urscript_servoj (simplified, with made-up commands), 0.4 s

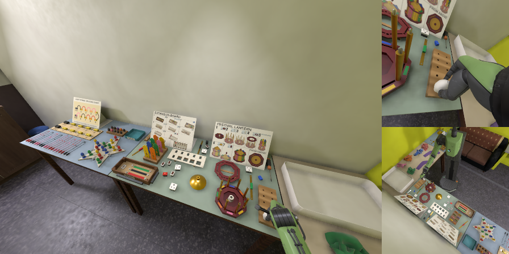R joints -4 25 97 -64 45, 454 -365 858, 0 0 -100, 80 -60 0, 16, tips 15 24 124, 15 66 125, 7 44 69, -10 40 61. Torso joints 837. Base. Camera 138 8 1609, 81 8 -58, 10 -99 0
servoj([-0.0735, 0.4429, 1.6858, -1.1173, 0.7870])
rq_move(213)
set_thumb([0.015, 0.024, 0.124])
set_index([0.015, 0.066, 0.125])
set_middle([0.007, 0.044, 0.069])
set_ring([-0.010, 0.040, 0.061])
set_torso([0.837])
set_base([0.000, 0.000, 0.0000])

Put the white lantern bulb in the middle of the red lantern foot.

servoj([-0.0225, 0.4802, 1.8887, -1.4169, 0.8799])
rq_move(251)
set_thumb([0.016, 0.038, 0.121])
set_index([0.017, 0.053, 0.121])
set_middle([0.007, 0.044, 0.066])
set_ring([-0.010, 0.041, 0.056])
set_base([0.000, 0.000, 0.0003])
